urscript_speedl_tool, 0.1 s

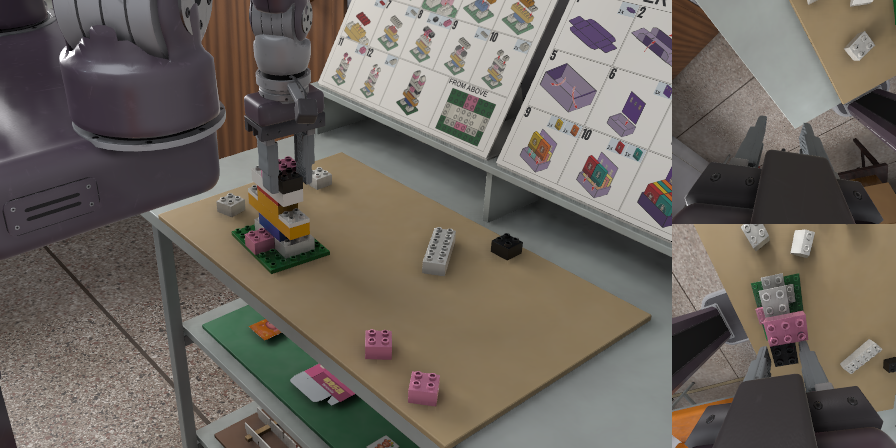R -71 504 1008, 0 100 2, 85 -1 53, 41. L -285 507 1271, 0 100 0, -13 0 -99, 48. Base. Camera 639, 0 50 87, 100 1 0

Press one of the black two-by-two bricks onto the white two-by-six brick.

speedl(in_tool([0.004, 0.002, -0.024, 0.00, 0.00, 0.00]), a=5) # right
rq_move(142) # right
speedl(in_tool([0.000, 0.000, 0.000, 0.00, 0.00, 0.00]), a=5) # left
rq_move(124) # left
set_base([0.000, 0.000, 0.00])
